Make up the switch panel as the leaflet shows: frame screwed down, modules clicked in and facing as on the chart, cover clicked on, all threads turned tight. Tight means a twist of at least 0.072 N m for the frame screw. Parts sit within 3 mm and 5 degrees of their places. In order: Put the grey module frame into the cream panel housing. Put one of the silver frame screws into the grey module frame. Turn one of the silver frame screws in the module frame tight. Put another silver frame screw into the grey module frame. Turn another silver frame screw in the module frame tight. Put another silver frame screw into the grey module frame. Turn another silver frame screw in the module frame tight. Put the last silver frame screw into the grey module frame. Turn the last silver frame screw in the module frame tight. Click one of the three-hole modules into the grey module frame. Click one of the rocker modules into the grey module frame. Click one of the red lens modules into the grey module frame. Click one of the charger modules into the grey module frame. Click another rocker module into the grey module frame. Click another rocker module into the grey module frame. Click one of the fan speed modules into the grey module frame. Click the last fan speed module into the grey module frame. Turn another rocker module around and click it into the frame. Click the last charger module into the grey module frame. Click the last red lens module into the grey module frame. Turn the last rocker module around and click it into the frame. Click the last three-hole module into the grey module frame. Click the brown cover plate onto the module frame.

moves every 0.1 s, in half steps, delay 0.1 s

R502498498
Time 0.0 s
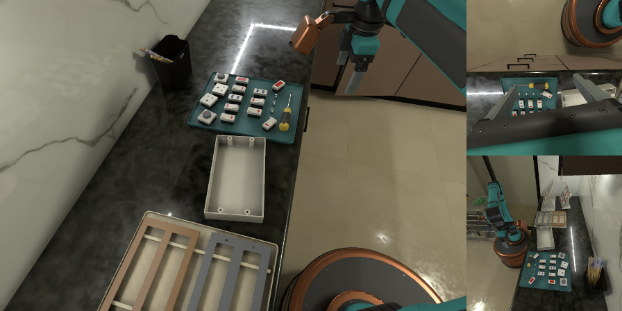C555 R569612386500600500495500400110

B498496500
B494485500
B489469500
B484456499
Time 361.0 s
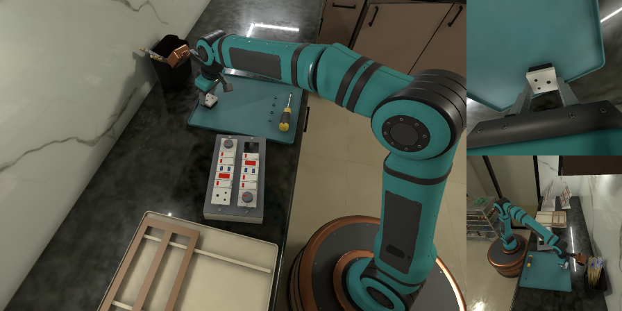C555 R469666427479597514444500417049

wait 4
R503468498
R504436495501502502500
R513402483501508502500
R523390465500518500500
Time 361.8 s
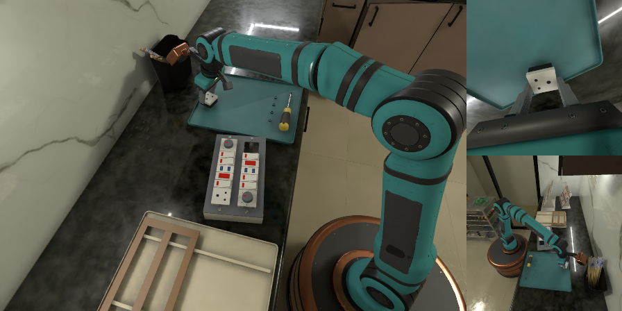C555 R469661427479597515444500417049

R536406444500530500500
R546432429500540500500
R556464420500546500500
R558482416500548500500
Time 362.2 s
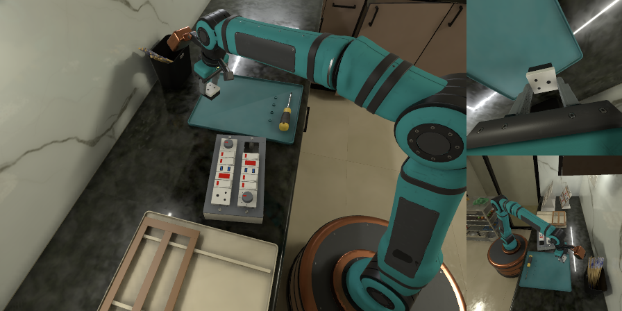C555 R475647418481597518431500428049

R556492414500548500500
R558494414501548499500
R556496414501548498500
R558496414500550500500
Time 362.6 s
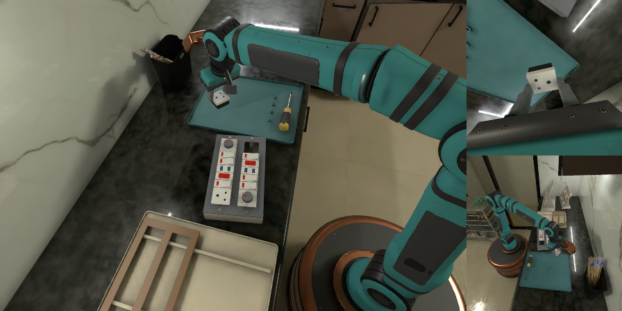C555 R484646405487596523414500450049

R559498414498550499500
R558498413498550499500
R558498414499548497500
R559498414500548500500
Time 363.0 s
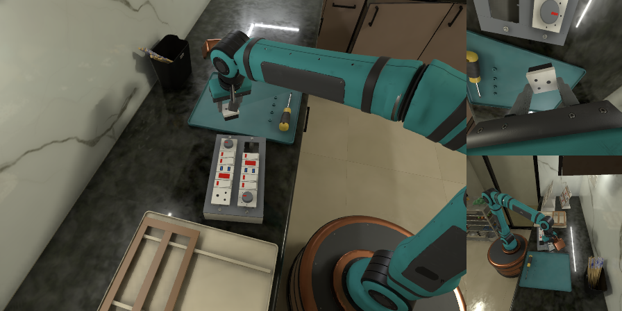C555 R493646391493597525403500476049

R561496410500548500500
R562498408500544500500
R559504408500536498500
R553512419500524498500
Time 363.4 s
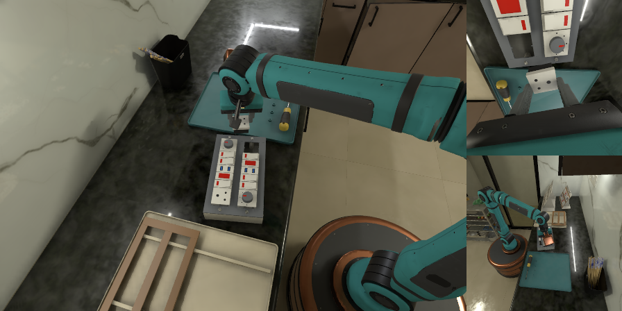C555 R502646377500596526400499502049

R538522440
R523528463498506500500
R511524481
hold
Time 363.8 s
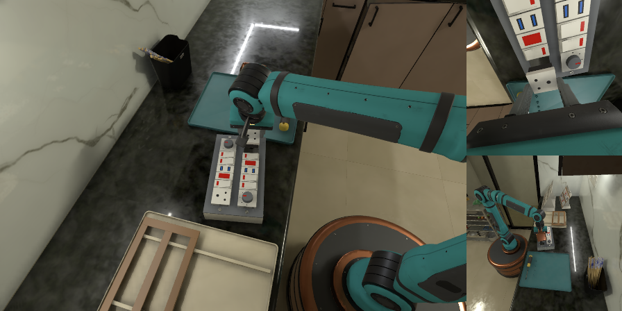C555 R508650368503596526401500510049

hold
hold
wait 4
R502500500
R502504500
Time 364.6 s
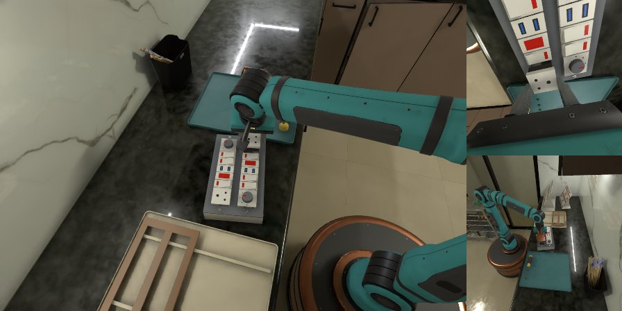C555 R508651367503597526401500510049

R502508500
R500512498
R500512498
R500512498
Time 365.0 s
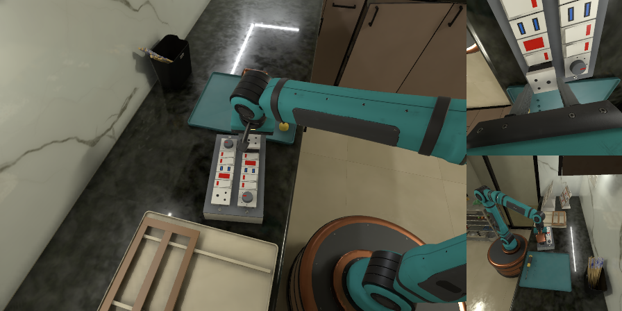C555 R508653367503597526401500510049

R502512498
R502512498
R502514498
R502514498
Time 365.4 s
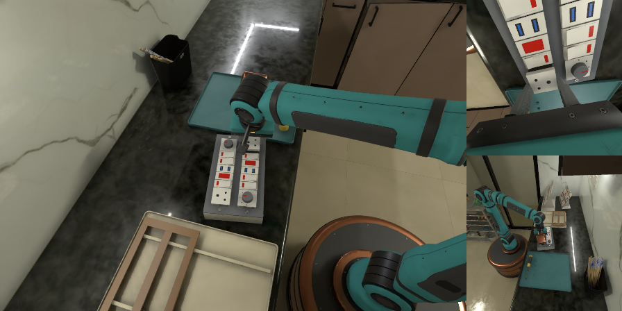C555 R508655367503597526401500510049

R502514500
R502514498
R502514498
R502516498
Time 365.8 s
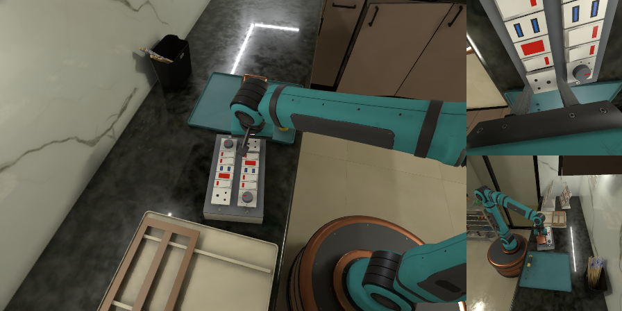C555 R508658367503597526401500510049

R502514498
R502516498
R502520498
R502522498
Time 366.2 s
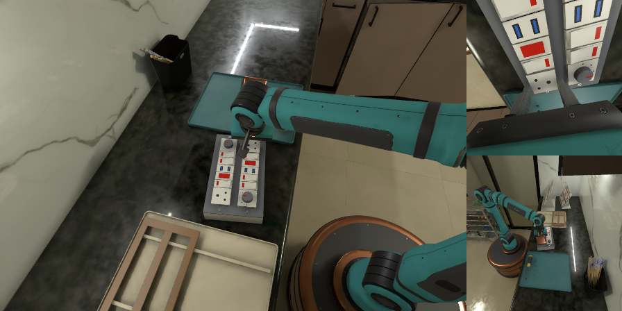C555 R508659367502596526401500510049

R502524498
R502498498500500500500
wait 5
R502498498500500500513
hold
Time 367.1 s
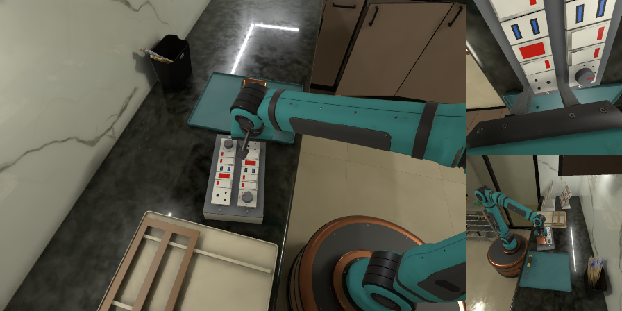C555 R508660367503596526401500510049

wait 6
R502498500
hold
hold
hold
R502468498
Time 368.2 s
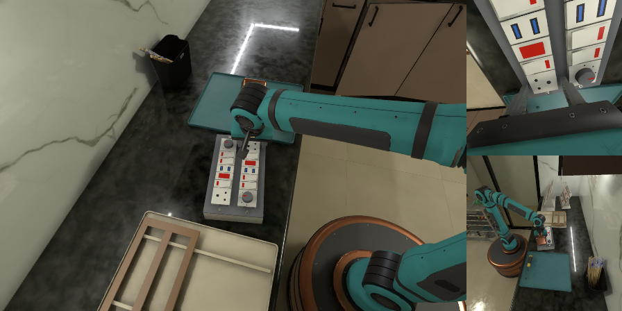C555 R508660367503597526401500510062

R498438494
R484410473498500500500
R465402448498502500495
R441424413494504500500
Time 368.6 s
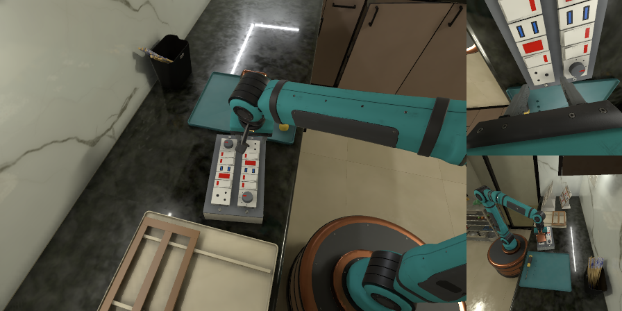C555 R506649364503597525401500511057

R423452384492506502496
R411480368488506503500
R405492359486508503495
R403498358484508501500
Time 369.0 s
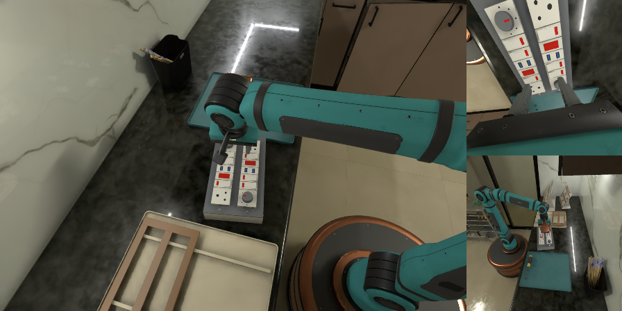C555 R493643345503598521401500514048

R403500355484508502500
R404500357484508502500
R404500356484508504500
R404500357484508504500
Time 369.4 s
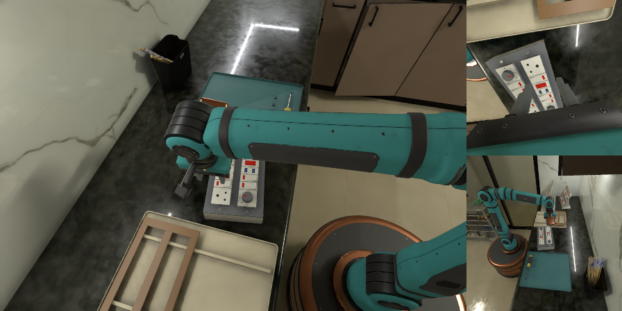C555 R477643322503599513402500519048

R403500356485508505497
R403500357484508503500
R405500358484508503500
R408500366486508503500
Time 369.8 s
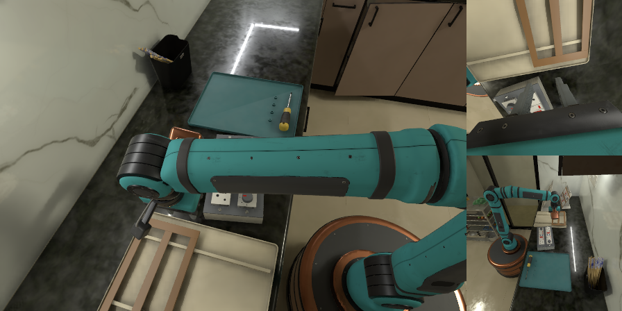C555 R461643300502600506403500523045

R417500377488506503500
R427500394
R440500412
R453500432
